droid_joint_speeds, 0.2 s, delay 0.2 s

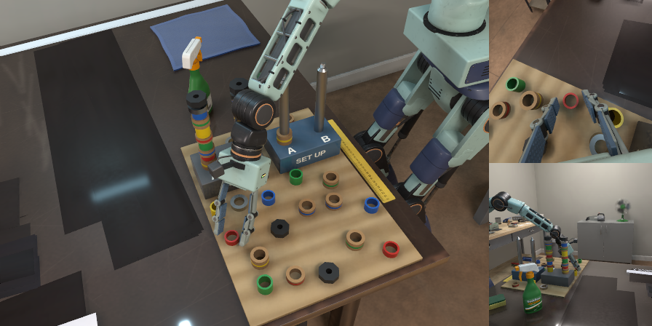R joints -10 69 21 63 -10 25 -23, 716 315 38, 33 34 -88, 71 -70 -1, 53. Torso joints 381. Camera 767 851 834, -12 -67 -74, -96 26 -8

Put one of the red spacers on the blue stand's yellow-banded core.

[0.00, 0.00, 0.00, 0.00, 0.00, 0.00, 0.00, 0.79, 0.000]
